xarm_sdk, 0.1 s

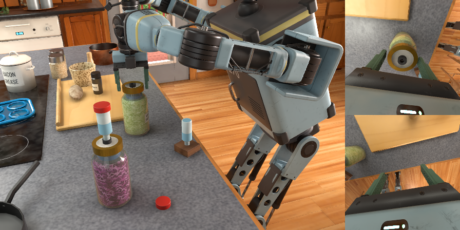R 448 -277 264, 0 -1 -100, 1 -100 1, 94. L 509 -7 174, 0 0 -100, -99 15 0, 83. Base. Camera 668 1030 592, -24 -86 -46, -96 29 -3
right.set_servo_cartesian([447.9, -277.1, 263.7, 179.6, -0.2, 0.3])
right.set_gripper_position(725)
left.set_servo_cartesian([509.1, -6.7, 174.3, -179.8, 0.2, -98.8])
left.set_gripper_position(643)
base.move(0.0, 0.0, 0.0)

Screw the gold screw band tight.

right.set_servo_cartesian([447.7, -277.2, 263.6, 179.6, -0.2, 0.3])
left.set_servo_cartesian([509.2, -6.7, 174.2, -179.8, 0.2, -72.8])
base.move(-0.2, 0.1, 0.0)
